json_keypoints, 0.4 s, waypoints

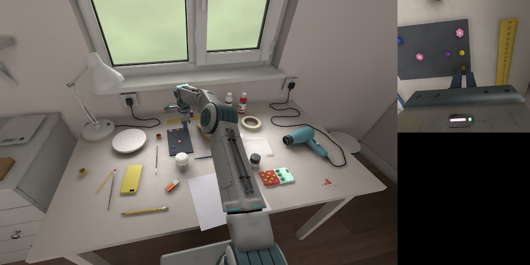R 755 61 772, 0 0 -100, 100 0 0, 10. Base. Head -11 42. Camera 5 134 1421, 72 -14 -67, -20 -98 0
{"arm": {"points": [755.4, 61.0, 891.5, 740.5, 61.0, 771.5, 770.0, 60.9, 771.5]}, "base": [0.0, 0.0, 0.000], "head": [-0.197, 0.740]}

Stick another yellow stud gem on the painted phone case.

{"arm": {"points": [675.3, -6.6, 993.2, 662.5, -6.5, 873.2, 687.9, -6.5, 873.2]}}
